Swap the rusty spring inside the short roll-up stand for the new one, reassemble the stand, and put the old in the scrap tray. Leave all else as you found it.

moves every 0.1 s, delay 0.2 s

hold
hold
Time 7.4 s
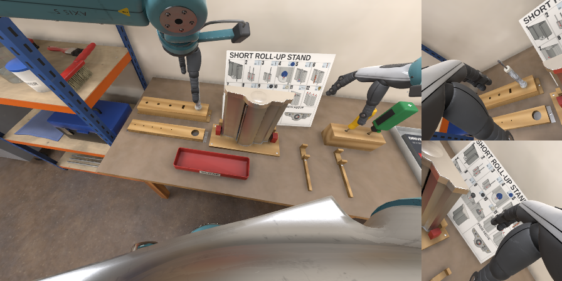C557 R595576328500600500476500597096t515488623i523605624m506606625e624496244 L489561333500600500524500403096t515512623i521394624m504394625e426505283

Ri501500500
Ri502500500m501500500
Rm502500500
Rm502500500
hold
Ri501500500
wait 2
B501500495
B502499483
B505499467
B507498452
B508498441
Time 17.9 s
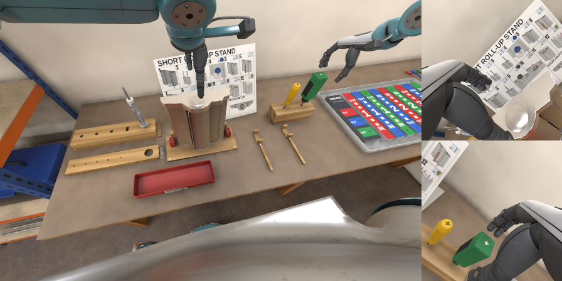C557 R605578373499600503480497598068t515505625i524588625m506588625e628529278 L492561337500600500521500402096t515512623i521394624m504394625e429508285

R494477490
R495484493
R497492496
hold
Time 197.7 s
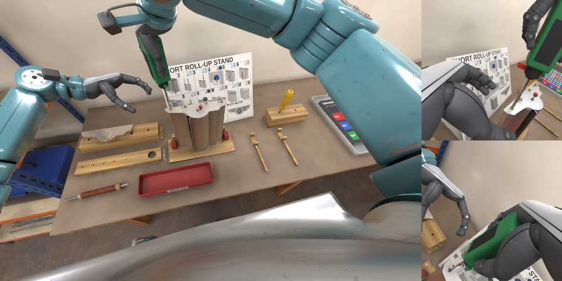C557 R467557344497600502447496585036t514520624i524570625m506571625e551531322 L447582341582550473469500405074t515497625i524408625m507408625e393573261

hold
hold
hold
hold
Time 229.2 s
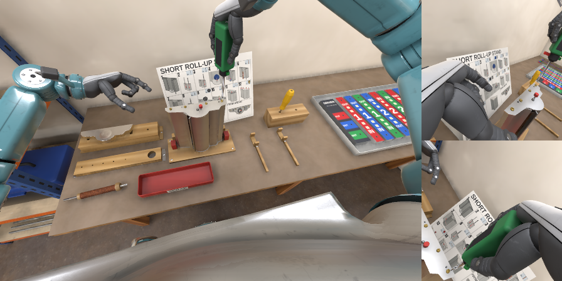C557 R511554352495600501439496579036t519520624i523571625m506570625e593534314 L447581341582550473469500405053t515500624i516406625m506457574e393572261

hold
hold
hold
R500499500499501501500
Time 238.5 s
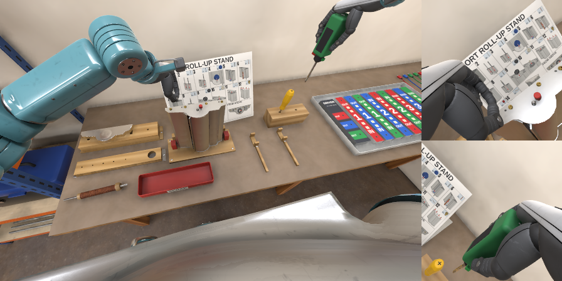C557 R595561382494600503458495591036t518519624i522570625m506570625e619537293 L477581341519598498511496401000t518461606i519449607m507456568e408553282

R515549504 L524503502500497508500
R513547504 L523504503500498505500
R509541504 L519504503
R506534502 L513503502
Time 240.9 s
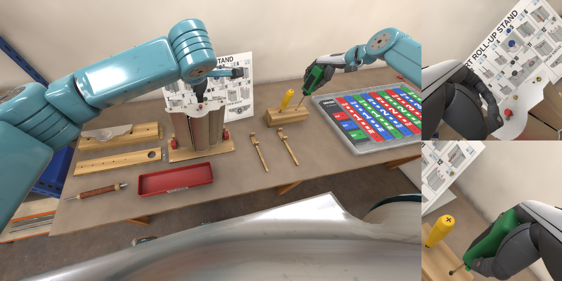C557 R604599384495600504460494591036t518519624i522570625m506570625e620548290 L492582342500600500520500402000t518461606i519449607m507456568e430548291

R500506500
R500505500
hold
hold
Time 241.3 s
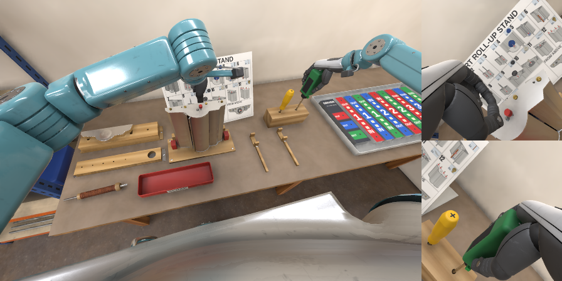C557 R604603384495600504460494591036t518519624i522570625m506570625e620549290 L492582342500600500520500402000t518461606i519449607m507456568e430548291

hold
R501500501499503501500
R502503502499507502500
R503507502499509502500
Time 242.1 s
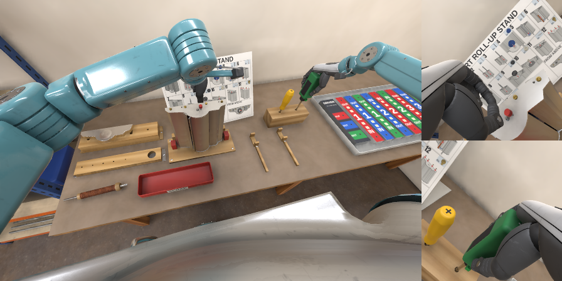C557 R606608385492600503473495596036t518519624i522570625m506570625e619550291 L492582342500600500520500402000t518461606i519449607m507456568e430548291

R500515500
R500511500
R500506500
R500502500
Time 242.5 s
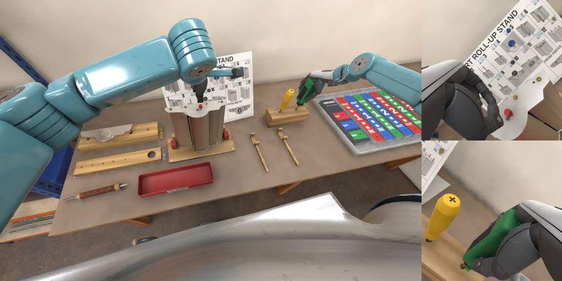C557 R606615385490600502476496597036t518519624i522570625m505570625e618552292 L492582342500600500520500402000t518461606i519449607m507456568e430548291

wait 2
R500499500t501525494i500488497m500489496
Rt500508499i500496499m500496499
Rt500499500i500501500m500501500
Rt500499500m500501500
Rt500499500i500502500m500502500
Rt500499500i500502500m500502500
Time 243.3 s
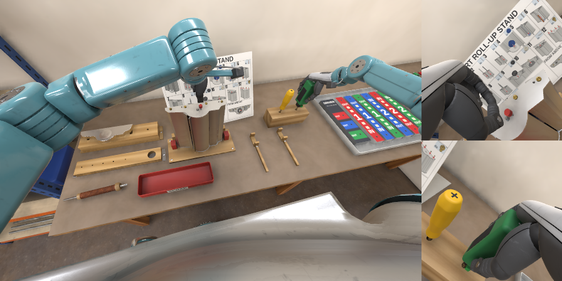C557 R606616385490600502476496597038t519518625i523571625m505571625e617553292 L492582342500600500520500402000t518461606i519449607m507456568e430548291

Rt499495500i500506500m500505500
Rt498490499i500511500m500511500
Rt497489499i501513500m501513500
Rt498493500i501509500m501510500
Rt498498500i501504500
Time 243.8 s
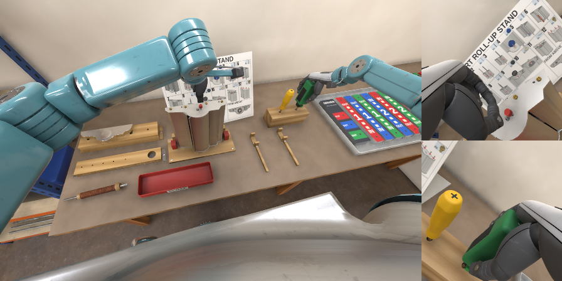C557 R606616385490600502476495597051t518512625i523579625m505577625e617553292 L492582342500600500520500402000t518461606i519449607m507456568e430548291

hold
R500499500
R500494499
R500486499
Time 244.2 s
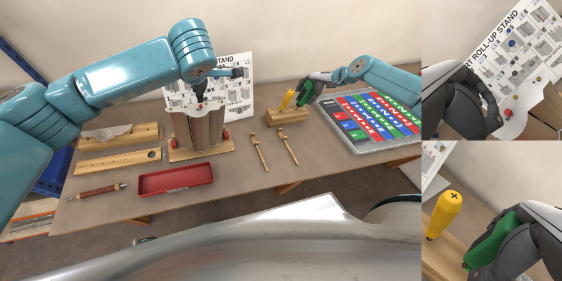C557 R606616385490600502476496597066t515506624i524587625m506587625e617553292 L492582342500600500520500402000t518461606i519449607m507456568e430548291

R500478498
R501472498
R501468498
R500468498
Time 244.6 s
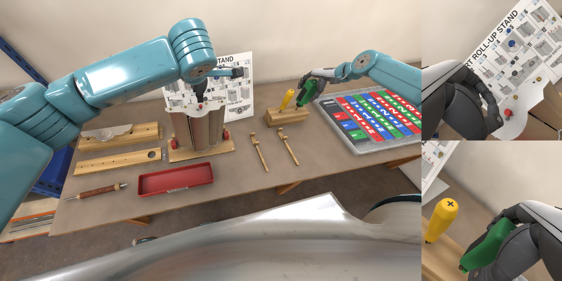C557 R606611385490600502476496597066t515506624i524587625m506587625e619551291 L492582342500600500520500402000t518461606i519449607m507456568e430548291

R501468498
R501470498
R500476498
R500482499
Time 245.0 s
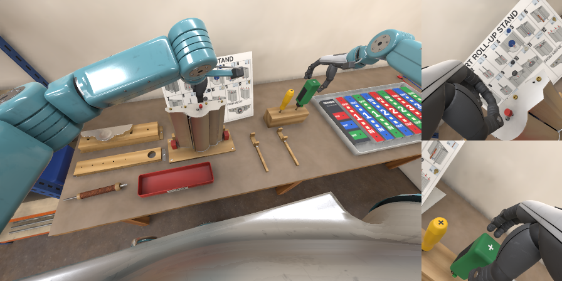C557 R606597384490600502476495597066t515506624i524587625m506587625e622546289 L492582342500600500520500402000t518461606i519449607m507456568e430548291

R500491499
R500497500
hold
hold
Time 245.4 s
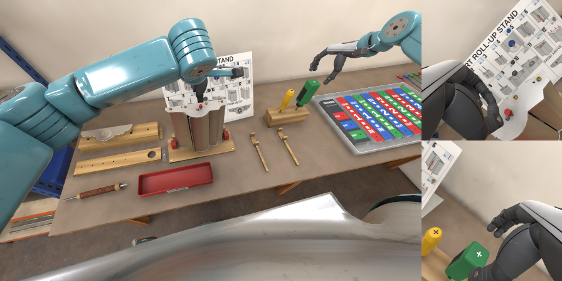C557 R606589384490600502476495597066t515506624i524587625m506587625e622544288 L492582342500600500520500402000t518461606i519449607m507456568e430548291

hold
hold
R500501500
hold
R500501500
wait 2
L500511499
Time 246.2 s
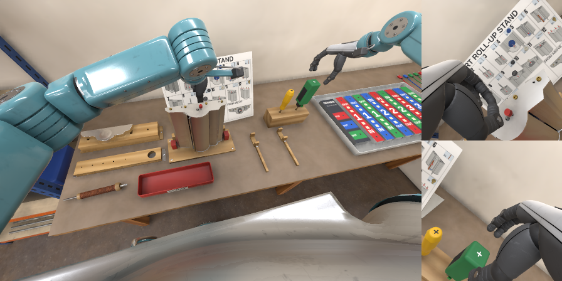C557 R606589384490600502476496597066t515506624i524587625m506587625e622544288 L492582342500600500520500402000t518461606i519449607m507456568e430548291

L500521498e498508498
L500520499i500501499
L500513500
L500509500i500501500
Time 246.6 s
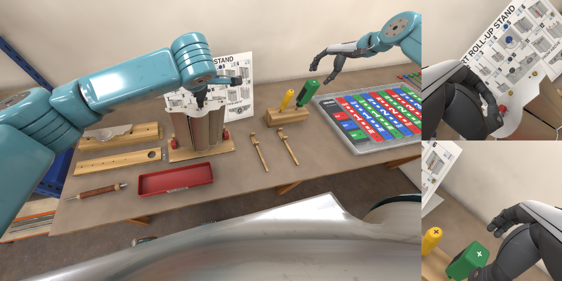C557 R606589384490600502476496597066t515506624i524587625m506587625e622544288 L492588342500600500520500402000t518461606i519449607m507456568e430550290

L500507501
L500508501
L500509500
L500510500t501490494i502509494m500500501
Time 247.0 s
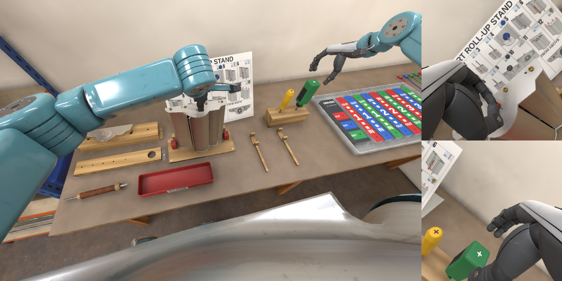C557 R606589384490600502476496597066t515506624i524587625m506587625e622544288 L492591342500600501520501402000t518461606i519449607m507456568e430552290

L499511500t503482488i504516488m500500499
L499512500t504477484i505520484m500500498
L499514499i505520485m500500497
L499516499m500500497
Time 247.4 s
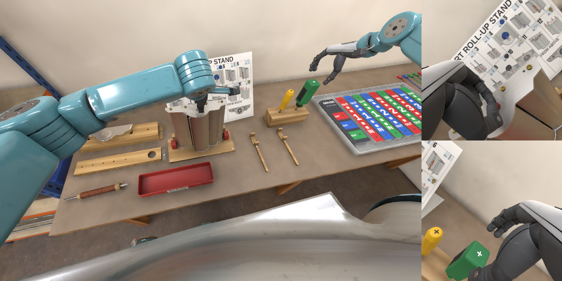C557 R606589384490600502476495597066t515506624i524587625m506587625e622544289 L492593343500600501520501402000t517460605i520450606m507456567e430554290

L499514500
L499515500m500499498
hold
hold
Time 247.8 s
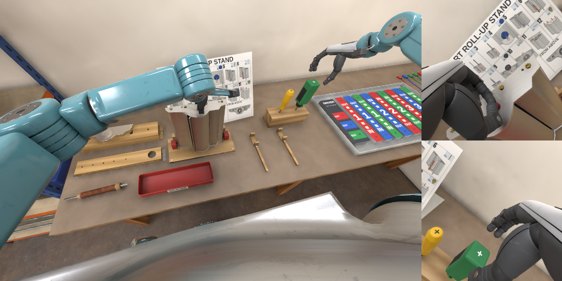C557 R606589384490600502476495597066t515506624i524587625m506587625e622544289 L493594343501600502520502402000t517460605i520450606m507456564e429555290

L499508500t504480487i504517487
L499501500t502492496i501505495m500500502
L499490500t500507501i498490501m500501506
L499479500t500513503i498484502m500501506
L500477499
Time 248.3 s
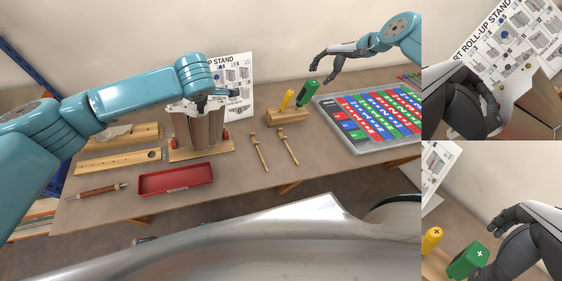C557 R606589384490600502476496597066t515506624i524587625m506587625e622544288 L492594342500600501520501402000t517460605i520450606m507455564e429554289

L501483500m500500502e501487503
L501491500t500503499m499501505
hold
hold
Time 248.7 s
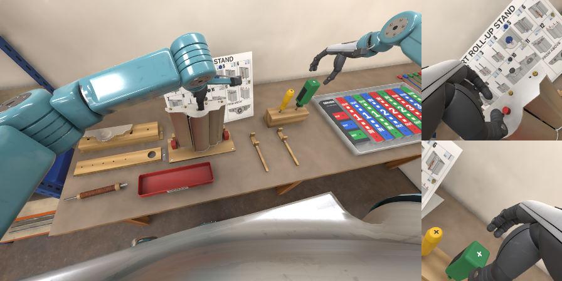C557 R606589384490600502476496597066t515506624i524587625m506587625e622544288 L492586342500600500520500402012t517472608i518434608m507456570e430550291

hold
hold
Lt500503505i499496506m500500505
Lt500513514i498484515m499497521
Lt500527517i500472516m499476542
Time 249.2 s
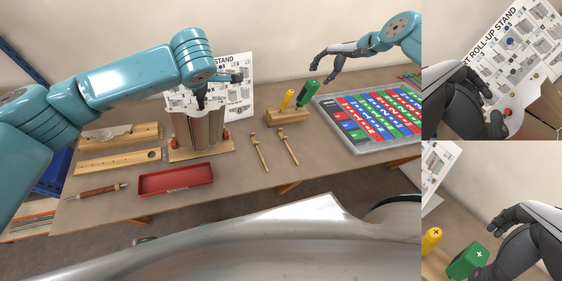C557 R606589384490600502476496597066t515506624i524587625m506587625e622544288 L492585342500600500520500402012t518473606i518433608m506457574e430549291

Lt499534511i506469508m500445543
Lt499526503i506482502m501446528
Lt498514499i505491499m501461508
Li503496499m501482500
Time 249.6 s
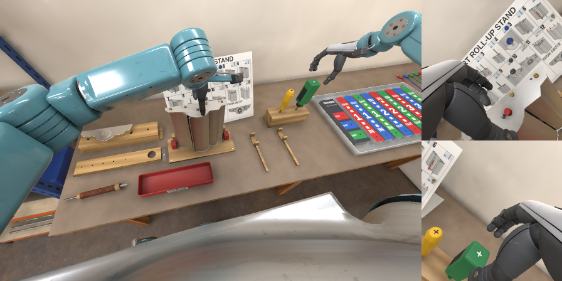C557 R606589384490600502476496597066t515506624i524587625m506587625e622544288 L492585342500600500520500402078t517504624i520400625m505421623e430549291

hold
L499500500t499494501i501503501m500502500
L491500499t500495501i500506501m500505500
L480499498t500495501m500505500
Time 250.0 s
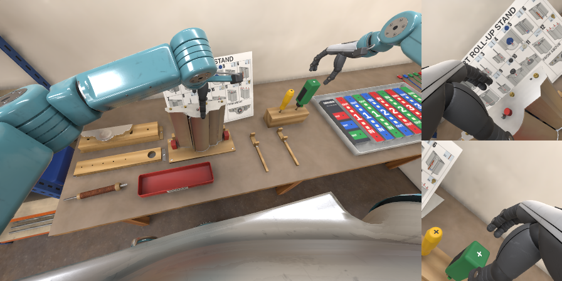C557 R606589384490600502476496597066t515506624i524587625m506587625e622544288 L492585342500600500520500402096t515512623i524394624m506394625e430549291

L466498497t500496501m500501500
L454497496t500499500m500502500
L449497495
L448497494e456498480
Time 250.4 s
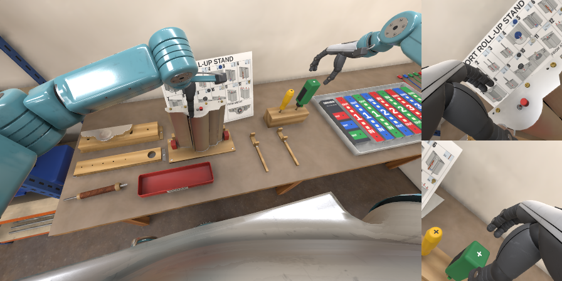C557 R606589384490600502476496597066t515506624i524587625m506587625e622544288 L482585341500600500520500402090t515505625i524401625m506399625e422550289

L448497494e458496477
L449497495e460497475
L449500496e464499473
L449503498e467500472
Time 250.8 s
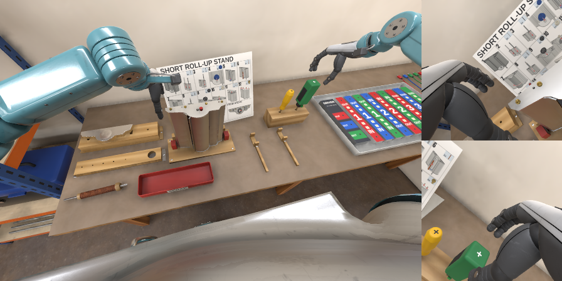C557 R606589384490600502476496597066t515506624i524587625m506587625e622544288 L459583339500600501520501402090t515506624i524401625m506401625e403550280

L451508500e472502472
L452514503e476504473
L453518506e480504474
L454521506e483504476
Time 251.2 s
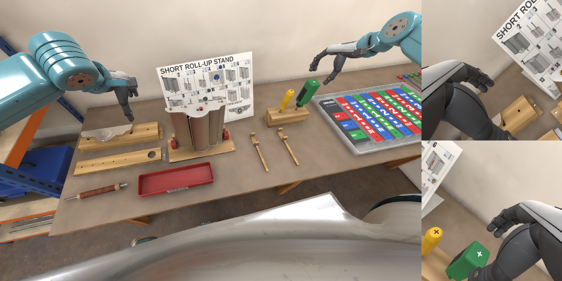C557 R606589384490600502476496597066t515506624i524587625m506587625e622544288 L438586338500600500520500402090t515506624i524401625m506401625e388550268

L454522507
L453523507
L453522507
L454522507
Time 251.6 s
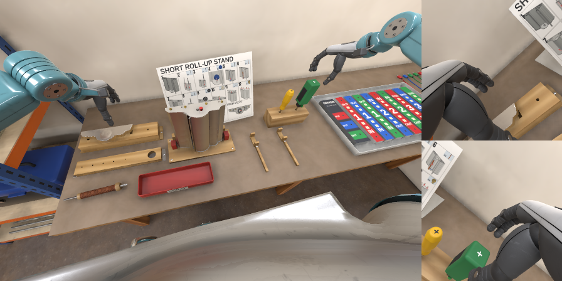C557 R606589384490600502476496597066t515506624i524587625m506587625e622544288 L417595341500600500520500402090t515506624i524401625m506401625e381552257

L457524507
L461526508
L468529508
L476533508
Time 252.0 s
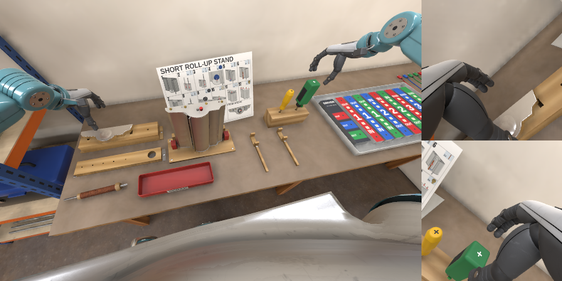C557 R606589384490600502476496597066t515506624i524587625m506587625e622544288 L398605344500600500520500402090t515506624i524401625m506401625e378554251

L482536508e507510506
L486538509e509511509
L489532508
L492525505
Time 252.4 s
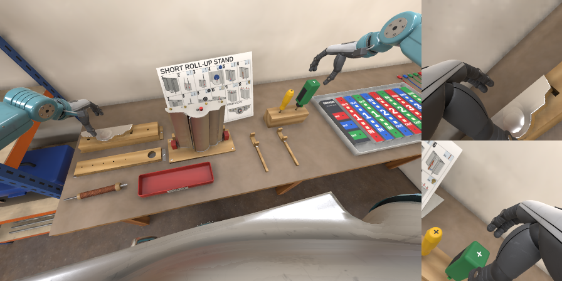C557 R606589384490600502476496597066t515506624i524587625m506587625e622544288 L388620347500600500520500402090t515506624i524401625m506401625e380559252

L495513503
L499505501
hold
hold
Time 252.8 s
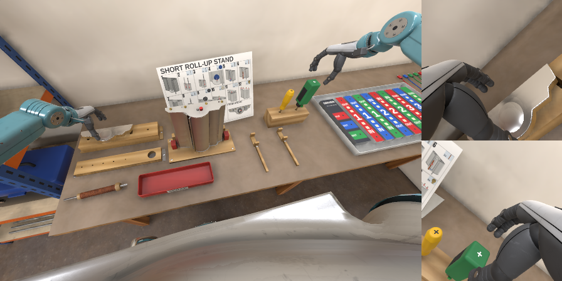C557 R606589384490600502476496597066t515506624i524587625m506587625e622544288 L385628349500600500520500402090t515506624i524401625m506401625e383562255

L500504500
L500510499
L500516499
L500519500
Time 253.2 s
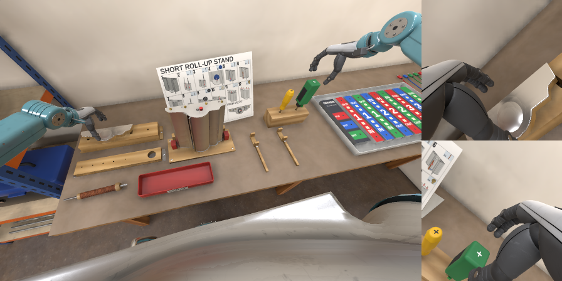C557 R606589384490600502476496597066t515506624i524587625m506587625e622544288 L385630349500600500520500402090t515506624i524401625m506401625e383563255

L500518500
L500517500500501501500
L500513500
L500508500500500500500
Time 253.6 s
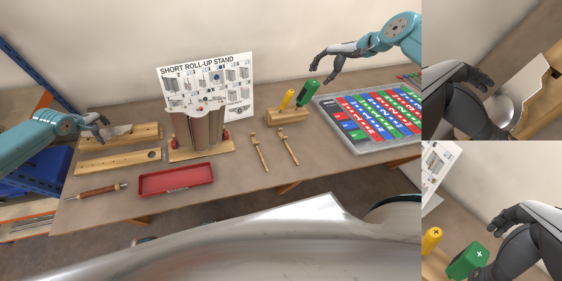C557 R606589384490600502476496597066t515506624i524587625m506587625e622544288 L385637349500600500520500402090t515506624i524401625m506401625e386566256

L500504500
hold
hold
hold
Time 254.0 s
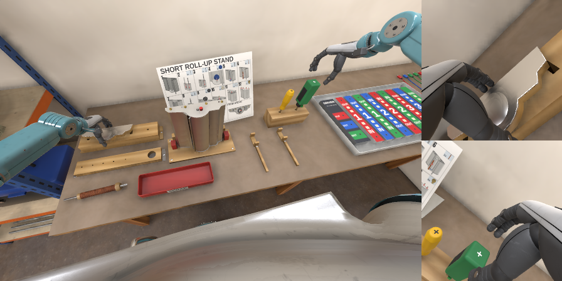C557 R606589384490600502476496597066t515506624i524587625m506587625e622544288 L385641349500600500520500402090t515506624i524401625m506401625e387568257

Lt500494500i500506500m500505500
hold
Lt500494500i500505500m500505500
Lt500495500i500505500m500505500
Lt500494500i500506500m500505500
Lt500494500i500506500m500505500
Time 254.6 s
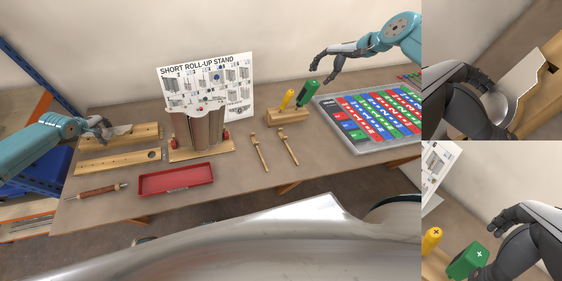C557 R606589384490600502476496597066t515506624i524587625m506587625e622544288 L385641349500600500520500402079t515500624i523407625m506405625e387568257

Lt500495500i500506500m500505500
Lt499500500i500501500m500505500
Lt500497500i500502500m500501500
Lt500489500i500504500m500502499
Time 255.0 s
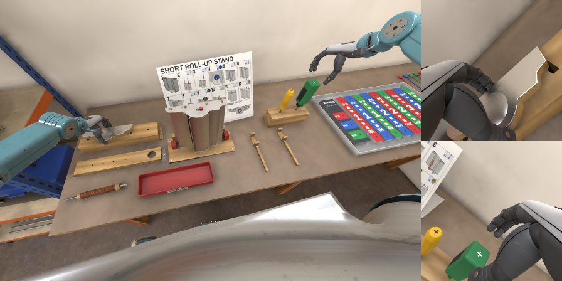C557 R606589384490600502476496597066t515506624i524587625m506587625e622544288 L385641349500600500520500402069t515496624i524412625m506412625e387568257

Lt501483499i500507500m500505499
Lt501482499i500508500m500507499
L500498500t501482499i499510500m500509499
L500494500
L501488499
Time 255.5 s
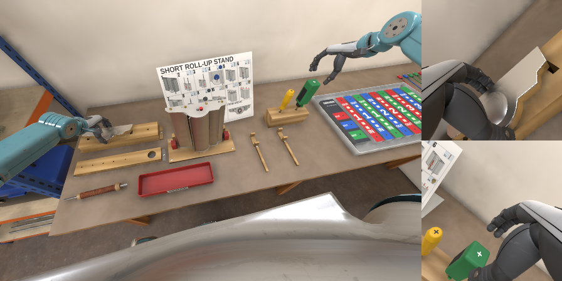C557 R606589384490600502476496597066t515506624i524587625m506587625e622544288 L385641349500600500520500402067t515494624i524412625m506412625e387568257

L503483498
L506476497
L511469495
L517465492e487484490
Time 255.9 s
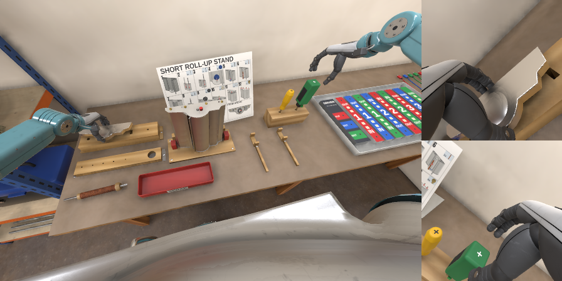C557 R606589384490600502476496597066t515506624i524587625m506587625e622544288 L386635348500600500520500402066t515494624i524412625m506412625e385566255

L522463489
L527461487
L531460487
L535460487
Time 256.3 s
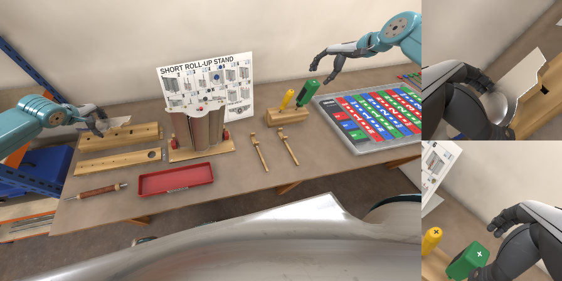C557 R606589384490600502476496597066t515506624i524587625m506587625e622544288 L394619345499600500520501402066t515494624i524412625m506412625e380560251

L536460488500499500500
L537461489
L538462491e504487514
L540465493
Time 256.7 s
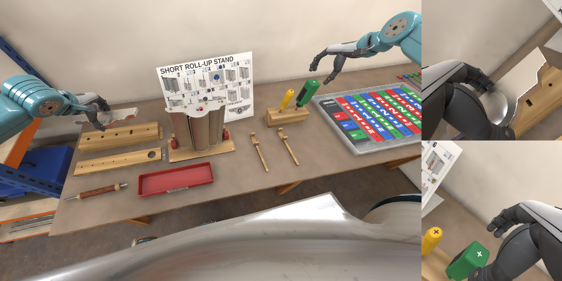C557 R606589384490600502476496597066t515506624i524587625m506587625e622544288 L409602339499600501521501402066t515494624i524412625m506412625e378555250

L541469495
L543474497
L544480499
L546487501
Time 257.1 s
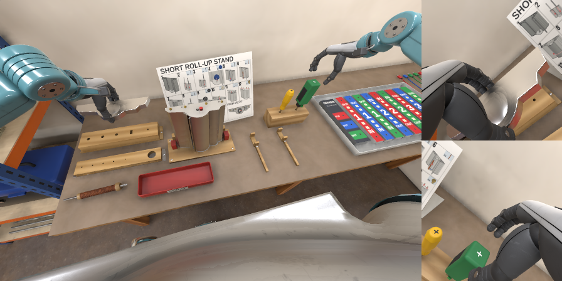C557 R606589384490600502476496597066t515506624i524587625m506587625e622544288 L426588336499600501521501402066t515494624i524412625m506412625e381551257

L547494503e526497530
L548498504e529498529
L549500505e533500528
L550501505e536501527
